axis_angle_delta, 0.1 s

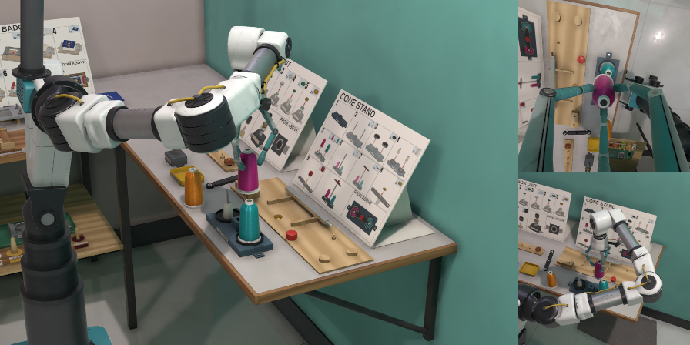R 467 -229 217, 0 -1 -100, -95 31 -1, 41, tips 0 -28 199, 23 14 199, -23 13 199. Base. Camera -213 -1968 1037, 34 84 -41, 93 -38 0

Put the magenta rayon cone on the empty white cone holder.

position: -1.1 7.7 -1.1; rotation: 0.94 0.35 0.04 0.5; gripper: 2.6; thumb: 0.0 0.7 -0.1; index: -0.9 -0.5 -0.3; middle: 0.9 -0.5 -0.3
base: 0.0 0.0 0.0
